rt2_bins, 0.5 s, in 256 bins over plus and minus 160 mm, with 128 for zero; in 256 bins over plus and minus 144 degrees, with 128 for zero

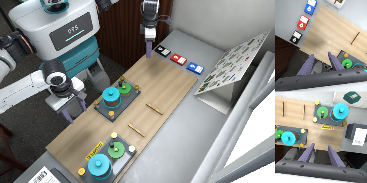R 385 -212 199, 1 0 -100, 7 -100 0, 60. L 344 275 175, 0 0 -100, 68 -74 0, 60. Base. Camera 820 -324 909, -38 42 -82, 73 68 0

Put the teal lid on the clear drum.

0 130 106 110 128 128 129 136 128 128 128 128 128 128 135 128 128 128
